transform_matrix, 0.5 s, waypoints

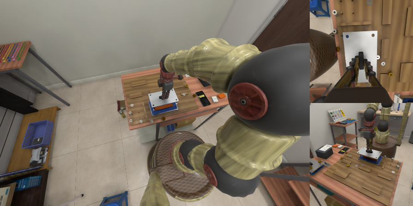R 417 30 122, 0 0 -100, 100 5 0, 15. Camera 38 178 761, 46 -10 -88, -21 -98 0
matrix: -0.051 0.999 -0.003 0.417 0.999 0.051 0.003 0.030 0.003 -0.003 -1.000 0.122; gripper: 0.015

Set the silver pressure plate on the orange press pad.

matrix: -0.051 0.999 -0.002 0.394 0.999 0.051 0.003 0.033 0.003 -0.002 -1.000 0.122; gripper: 0.008
